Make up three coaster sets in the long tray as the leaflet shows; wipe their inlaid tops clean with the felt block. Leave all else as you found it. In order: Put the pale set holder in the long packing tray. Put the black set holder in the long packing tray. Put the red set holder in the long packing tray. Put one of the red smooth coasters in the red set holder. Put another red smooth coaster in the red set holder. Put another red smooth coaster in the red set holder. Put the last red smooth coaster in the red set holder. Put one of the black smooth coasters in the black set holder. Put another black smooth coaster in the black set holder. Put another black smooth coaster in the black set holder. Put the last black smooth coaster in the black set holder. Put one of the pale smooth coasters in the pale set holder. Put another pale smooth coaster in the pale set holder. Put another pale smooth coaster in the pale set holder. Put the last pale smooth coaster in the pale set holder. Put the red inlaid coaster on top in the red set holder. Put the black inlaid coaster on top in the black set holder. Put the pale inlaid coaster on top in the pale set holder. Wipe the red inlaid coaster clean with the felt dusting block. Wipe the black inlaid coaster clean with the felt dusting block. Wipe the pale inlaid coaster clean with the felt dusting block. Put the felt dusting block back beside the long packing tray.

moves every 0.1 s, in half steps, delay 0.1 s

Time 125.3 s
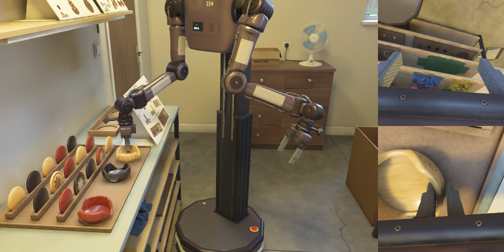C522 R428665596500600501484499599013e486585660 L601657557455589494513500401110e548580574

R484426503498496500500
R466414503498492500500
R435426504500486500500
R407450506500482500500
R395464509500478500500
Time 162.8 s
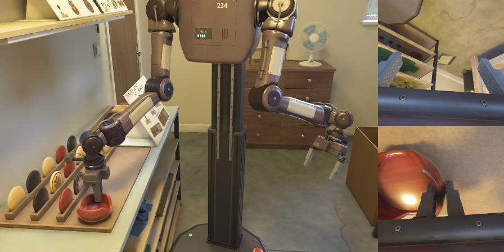C522 R422661491500600500501500600013e473582559 L624657524460589477550500413110e568580519

R502412502
R502416502
R500436502
R500460502
R500482502
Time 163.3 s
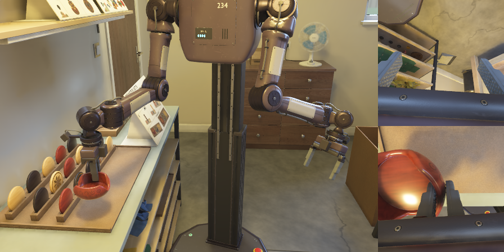C522 R422641491500600500501500600013e468583566 L624657524460589477550500413110e568580519

hold
hold
B500500497
B500500488
B500500475
B500500462
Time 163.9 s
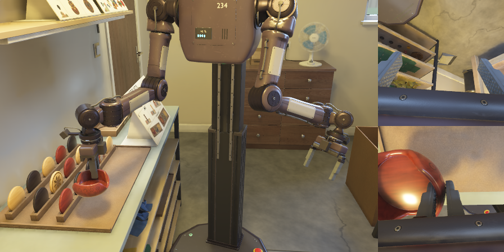C522 R421639493500600500503500600013e467583567 L623657522460589478549500413110e567580519

B500499451
B500499442
B499499435
R500498502 B499500429
B500500426
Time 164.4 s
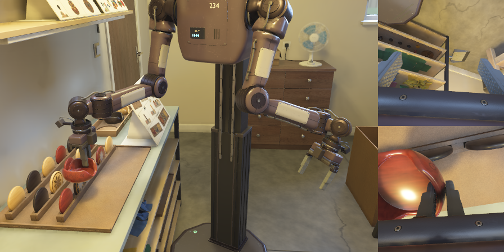C522 R406640517500600500522500598013e465583581 L610657507456589486531500405110e554580514

B500500426
B500499428
B500499431
B500499438
B499500446
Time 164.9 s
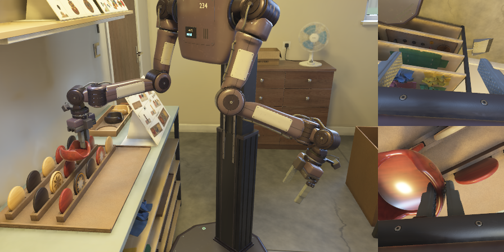C522 R393639556500600500548500588013e468583601 L586657489454589499503500400110e535580512

B499500456
B500500468
B500500481
B500500493
hold
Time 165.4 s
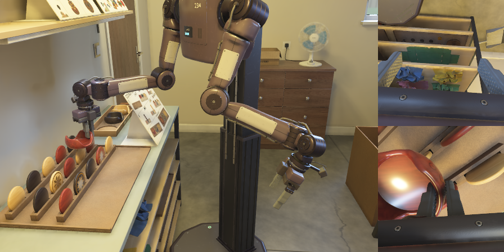C522 R391639578500600500561500579013e472583611 L572657483455589506488500401110e525580513

hold
hold
hold
R501498506500504500500
R500498513500512500500
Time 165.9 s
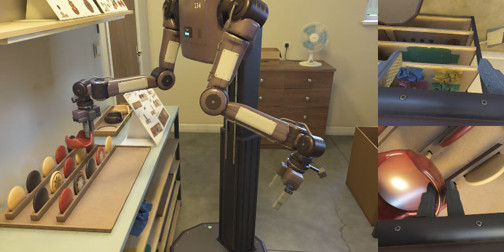C522 R391639578500600500561500579013e472583611 L572657483455589506488500401110e524580513

R499498525498522501500
R499498534498530501500
R499498538500534500500
R497498542500536500500
R497498544500538500500
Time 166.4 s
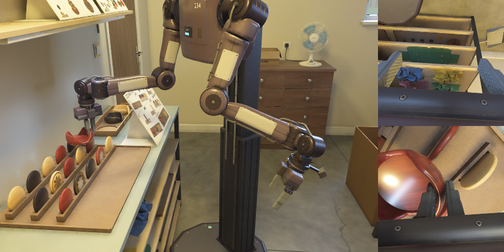C522 R390639586500600500579500561013e472583613 L572657483455589506488500401110e524580513

R497498544501538502500
R498498541501538502500
R498498541500538500500
R497498544500538500500
R497500544500538500500
